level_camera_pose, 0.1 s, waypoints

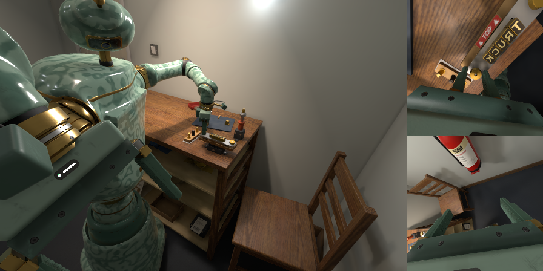R -59 205 122, 58 81 -6, -47 27 -84, 110. L 32 444 813, -1 100 1, -14 1 -99, 33. Base. Camera 532, 3 50 86, 100 -6 0
R485551280558581494453527416110 L508611453499600501486501401033 B500500500

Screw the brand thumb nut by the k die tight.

R485551281 L508611454499600500558501419033
